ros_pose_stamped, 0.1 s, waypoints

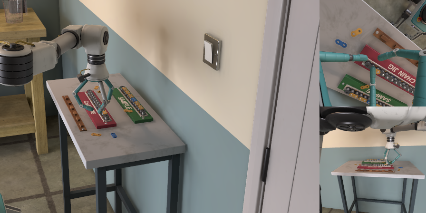R 470 -349 34, 0 1 -100, -3 100 1, 28, tips 0 -20 167, 18 10 167, -18 11 168. Base. Camera 13 -1834 756, 39 83 -40, 91 -41 3
pose: {position: {x: 0.4697, y: -0.3494, z: 0.0335}, orientation: {x: -0.017, y: 1.000, z: 0.003, w: 0.001}}
gripper: {position: 0.0285}
thumb: {thumb_x: 0.0000, thumb_y: -0.0203, thumb_z: 0.1671}
index: {index_x: 0.0177, index_y: 0.0098, index_z: 0.1672}
middle: {middle_x: -0.0185, middle_y: 0.0107, middle_z: 0.1681}
base: {forward: 0.0000, left: 0.0000, turn_left: 0.000}

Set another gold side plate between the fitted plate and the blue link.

pose: {position: {x: 0.4650, y: -0.3633, z: 0.0341}, orientation: {x: -0.117, y: 0.993, z: 0.000, w: 0.003}}
gripper: {position: 0.0289}
thumb: {thumb_x: 0.0000, thumb_y: -0.0208, thumb_z: 0.1671}
index: {index_x: 0.0174, index_y: 0.0097, index_z: 0.1671}
middle: {middle_x: -0.0186, middle_y: 0.0107, middle_z: 0.1682}
base: {forward: -0.0001, left: 0.0003, turn_left: 0.000}
